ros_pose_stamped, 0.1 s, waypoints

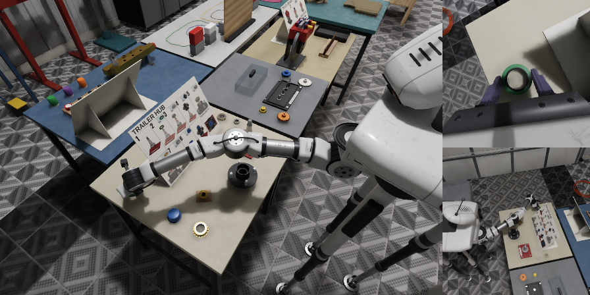R 827 508 43, 50 -1 -87, -3 -100 0, 60. Base. Camera 192 643 944, 44 -47 -77, -73 -68 0
pose: {position: {x: 0.8272, y: 0.5078, z: 0.0430}, orientation: {x: 0.966, y: -0.016, z: 0.259, w: 0.003}}
gripper: {position: 0.0603}
base: {forward: 0.0000, left: 0.0000, turn_left: 0.000}

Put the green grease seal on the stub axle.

pose: {position: {x: 0.7873, y: 0.4759, z: 0.1013}, orientation: {x: 0.964, y: -0.073, z: 0.257, w: 0.015}}
gripper: {position: 0.0480}
base: {forward: 0.0000, left: 0.0005, turn_left: 0.000}
